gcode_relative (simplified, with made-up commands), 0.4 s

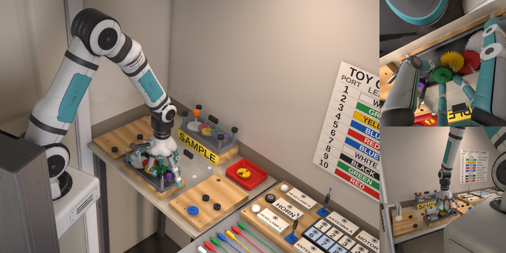R 469 -138 853, 1 1 -100, 99 -13 1, 46, tips 0 -31 147, 106 -35 135, 18 26 147, -19 25 146, -108 -35 133. Base. Camera -640 -737 1928, 75 34 -58, 45 -89 7

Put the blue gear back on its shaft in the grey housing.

G91 G1 X-7.3 Y-11.9 Z52.1 A0.0 B0.0 C7.0 S46.6
M100 (index) 1.7 -0.2 -0.9
M100 (little) -1.6 -0.5 -1.3
